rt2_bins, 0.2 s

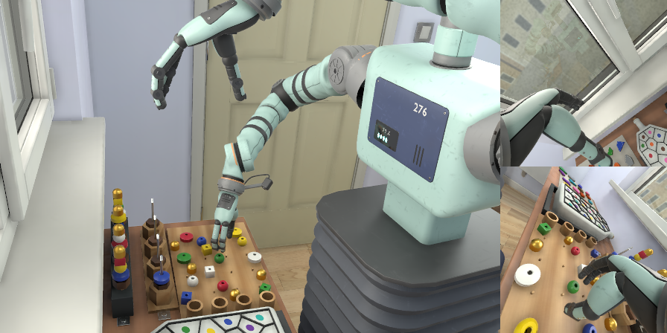R 315 -242 55, 0 0 -100, 68 74 0, 43, tips 13 12 104, 20 67 105, 6 67 105. L 482 83 530, 0 0 -100, -100 0 0, 81, tips 13 10 103, 18 -89 104, 3 -90 105. Base. Camera 637 590 705, -36 -82 -45, -93 37 8

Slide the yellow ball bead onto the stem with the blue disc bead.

0 101 113 128 127 127 110 119 128 128 128 128 128 128 128 128 128 128 128 128 128 128 128 0 128 128 128 128 128 128 128 128 128 128 128 128
